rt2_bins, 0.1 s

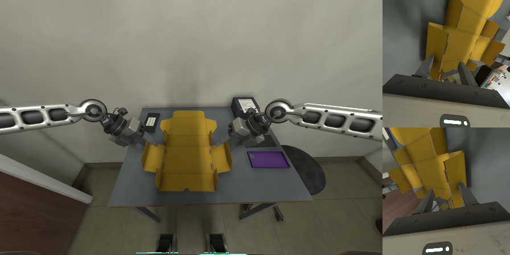R 391 -130 906, 0 54 -84, -1 -84 -54, 60. L 392 162 905, -1 -55 -84, 0 -84 55, 60. Base. Head 0 48. Camera 119 0 1312, 67 0 -74, 0 -100 0

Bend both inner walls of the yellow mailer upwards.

0 128 138 131 128 128 128 116 128 118 131 128 128 128 116 128 128 128 128 128
